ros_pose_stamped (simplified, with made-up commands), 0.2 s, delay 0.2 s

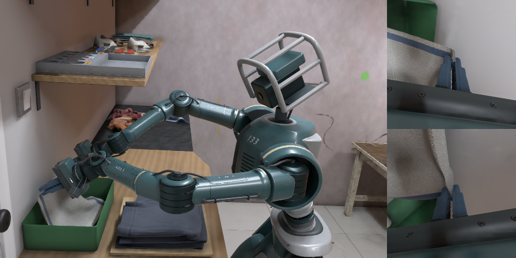R 737 -82 957, 86 2 -51, 51 1 86, 6. L 745 97 969, 87 -9 -49, 50 0 87, 4. Base. Camera 356 1111 1516, -4 -95 -31, -100 3 6
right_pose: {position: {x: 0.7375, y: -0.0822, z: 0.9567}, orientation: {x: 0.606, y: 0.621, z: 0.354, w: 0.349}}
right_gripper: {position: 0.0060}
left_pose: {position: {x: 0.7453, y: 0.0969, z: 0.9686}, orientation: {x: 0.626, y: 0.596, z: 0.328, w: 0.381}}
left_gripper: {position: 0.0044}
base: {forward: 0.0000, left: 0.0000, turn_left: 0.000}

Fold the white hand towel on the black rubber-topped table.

right_pose: {position: {x: 0.7513, y: -0.0832, z: 0.9438}, orientation: {x: 0.606, y: 0.620, z: 0.354, w: 0.350}}
right_gripper: {position: 0.0040}
left_pose: {position: {x: 0.7594, y: 0.0979, z: 0.9551}, orientation: {x: 0.625, y: 0.596, z: 0.329, w: 0.381}}
left_gripper: {position: 0.0000}
base: {forward: 0.0000, left: -0.0001, turn_left: 0.000}
